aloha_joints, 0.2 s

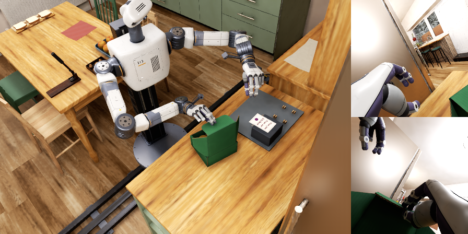R joints 76 15 -101 105 -35 -93 103, 611 49 235, 95 8 -31, 32 -3 95, 2, tips 15 36 124, 25 52 126, 7 55 126, -11 43 56, -22 41 51. L joints 73 59 -51 102 70 -43 26, 657 227 347, 49 -38 -78, -77 24 -59, 41, tips 15 -19 125, 24 -75 126, 6 -75 125, -10 -40 66, -21 -39 59. Torso joints 660. Base. Camera 1327 -473 1288, -60 29 -74, 54 83 -12
[1.272, 1.023, -0.885, 1.778, 1.215, -0.748, 0.454, 0.42, 0.015, -0.019, 0.125, 0.024, -0.075, 0.126, 0.006, -0.075, 0.125, -0.010, -0.040, 0.066, -0.021, -0.039, 0.059, 1.328, 0.258, -1.757, 1.829, -0.613, -1.625, 1.796, 0.03, 0.015, 0.036, 0.124, 0.025, 0.052, 0.126, 0.007, 0.055, 0.126, -0.011, 0.043, 0.056, -0.022, 0.041, 0.051, 0.660, 0.000, 0.000, 0.000]

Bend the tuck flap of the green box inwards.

[1.273, 0.909, -0.896, 1.516, 1.525, -0.763, 0.083, 0.52, 0.015, -0.014, 0.125, 0.024, -0.079, 0.125, 0.006, -0.079, 0.125, -0.010, -0.041, 0.065, -0.021, -0.039, 0.059, 1.338, 0.261, -1.725, 1.920, -0.570, -1.683, 1.717, 0.07, 0.015, 0.033, 0.124, 0.025, 0.055, 0.126, 0.007, 0.058, 0.126, -0.011, 0.043, 0.056, -0.021, 0.041, 0.051, 0.660, 0.000, 0.000, 0.000]
